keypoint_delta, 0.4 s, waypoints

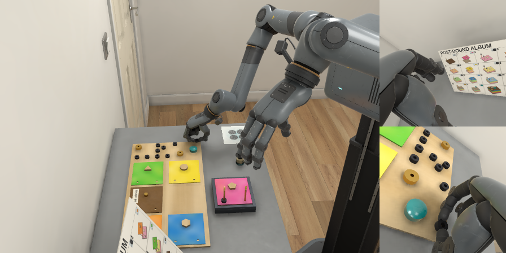R 1 988 1300, 1 100 -1, -98 1 20, 4, tips 17 30 107, 25 58 109, 6 44 68, -13 40 59. L 140 491 635, 0 100 0, 79 0 61, 96, tips 17 13 122, 29 -106 123, 6 -107 125, -18 -107 121. Base. Camera 1858, -2 58 82, 100 3 0

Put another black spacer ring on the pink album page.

R500472498496500502504500499t501505499i500494497m500500497r500501498 L500500500
